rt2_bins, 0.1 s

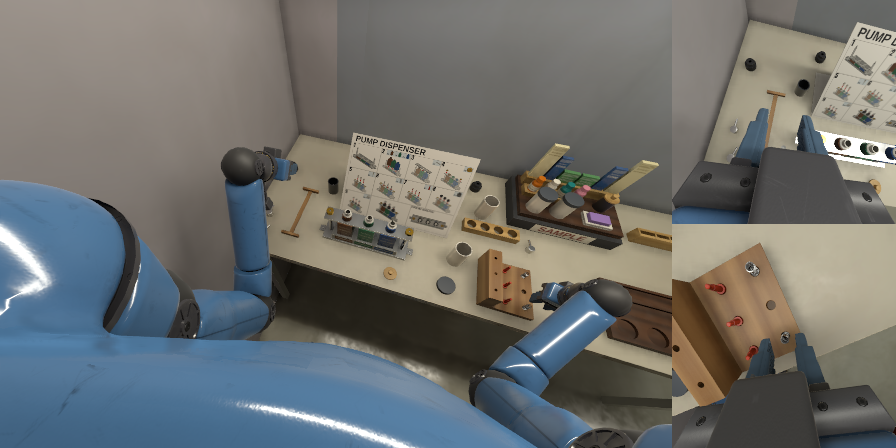R 472 -487 893, 26 -7 -96, -26 -97 0, 28. L 543 313 1122, 71 2 -71, 4 -100 0, 38. Base. Head 18 58. Camera 96 21 1653, 50 16 -85, 31 -95 0

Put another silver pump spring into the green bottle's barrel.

0 128 128 122 129 128 127 179 128 128 128 128 128 128 153 128 128 128 128 128
